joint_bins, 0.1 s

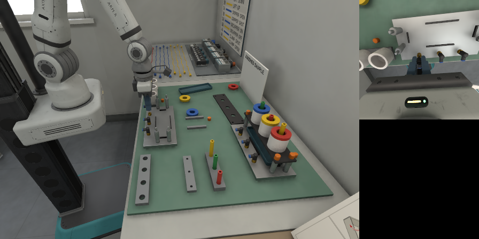R joints 28 15 141 1 24 -13, 349 -150 887, 0 0 -100, -26 -97 0, 11. Torso joints 488. Base. Camera 260 -814 1302, 25 76 -59, 94 -33 -3

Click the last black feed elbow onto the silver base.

128 128 128 128 128 128 0 128 128 128 128
